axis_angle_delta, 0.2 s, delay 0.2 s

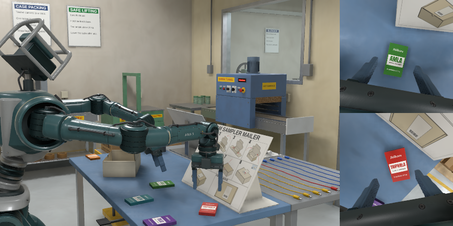R 580 -391 891, -1 0 -100, 75 -66 0, 79. L 550 -58 890, 30 -4 -95, -13 -99 0, 79. Base. Camera -130 -1492 1327, 45 88 -13, 89 -45 -1

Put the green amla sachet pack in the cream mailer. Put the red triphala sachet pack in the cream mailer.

right position: 0.4 -0.2 -4.4
left position: 0.0 -0.2 -4.4; rotation: 0.00 0.00 -1.00 0.5
base: 0.0 0.0 0.0
